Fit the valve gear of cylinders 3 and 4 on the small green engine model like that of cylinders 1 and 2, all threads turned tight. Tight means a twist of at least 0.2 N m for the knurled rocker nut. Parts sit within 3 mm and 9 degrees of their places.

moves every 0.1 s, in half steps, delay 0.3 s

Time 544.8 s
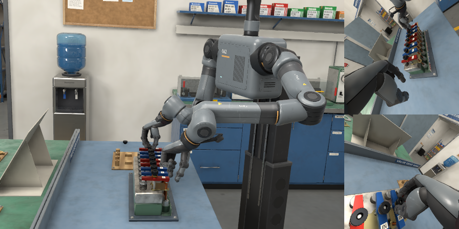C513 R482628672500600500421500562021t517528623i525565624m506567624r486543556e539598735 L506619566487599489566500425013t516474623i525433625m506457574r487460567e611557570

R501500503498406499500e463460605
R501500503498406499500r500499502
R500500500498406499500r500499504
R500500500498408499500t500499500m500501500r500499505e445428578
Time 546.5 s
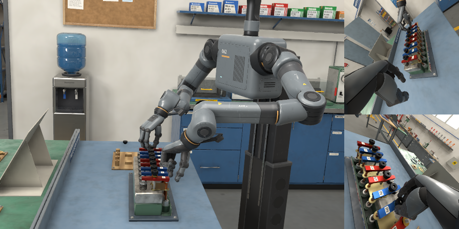C513 R483629672500600500423500436020t517528624i525565625m506564624r487540566e523580776 L506619566487599489566500425013t516474623i525433625m506457574r487460567e611557570

R498500499500524500500t503527489i499486495m500488495r500500497
R498500499500554500500t503527489i499485495r500500497
R498500499499570502500t504530487i499484494m500487494r500500497
R497500496501574503500t506533485i499483494m500485493r500500497e537550431
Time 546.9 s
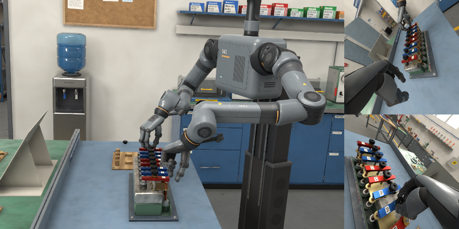C513 R483629672500600501423501436016t517531623i525563624m506563624r487540563e523580776 L506619566487599489566500425013t516474623i525433625m506457574r487460567e611557570

R496500498502576501500t508535483i499483493m500483492
R496500500500574500500t509534484i499484494r500501498
R497498501500574500500t510533485m500484492r500501498
R497498501500572500500t511532486i499486495m500485493e521524419
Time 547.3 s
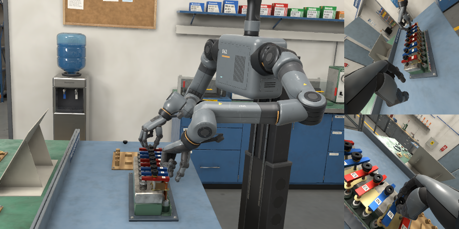C513 R483629672500600500402500478015t513531623i525562624m506563624r487540560e531590764 L506619566487599489566500425013t516474623i525433625m506457574r487460567e611557570

R499500502500548500500t512531487i499487495r500501499
R501498503500520500500t513530488i499488496
Rt513529488m500485494r500501499
Rt514529489i499489496
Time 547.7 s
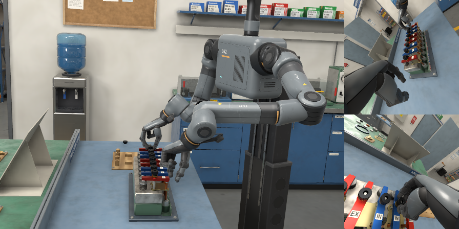C513 R482629671500600500405500533014t511531622i525560624m506564624r487541557e537597747 L506619566487599489566500425013t516474623i525433625m506457574r487460567e611557570

Rt512524491i499490497m500487495
R499500502t505511498i500496499m500494498
R499500502500500500500t499500500i500500499m500500499r500500501
R501500503500498500500t499499500i500501500m500501500
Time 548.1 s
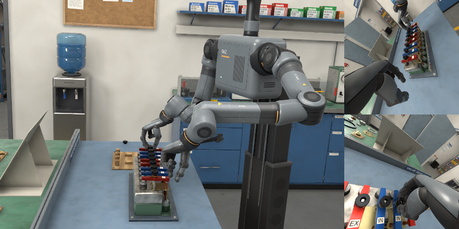C513 R482629671500600500408500540015t512531623i525561624m506564624r486542556e538598744 L506619566487599489566500425013t516474623i525433625m506457574r487460567e611557570

R501500503501492498500t500499499i500502500m500502500
R501500503501466498500t501499499i500502500m500502500
R501498503500434500500t501498500i500503500m500503500e475478577
R503498504500416500500t500498500i500503500m500502500
R503498504500410500500t500498500i500501500m500499500
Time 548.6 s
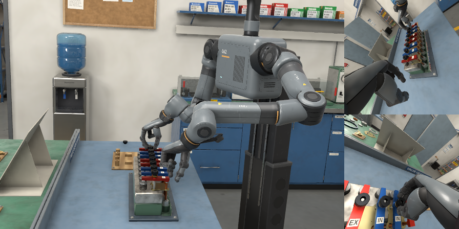C513 R482629672501600500407500537019t510528623i525563624m506566624r486542557e538598745 L506619566487599489566500425013t516474623i525433625m506457574r487460567e611557570

R501498503498408499500t501498500i500501500r500499501e457442595
R502498501498408499500t503499500m500499500r500498504
R500500500498410499500
R500500500498414499500
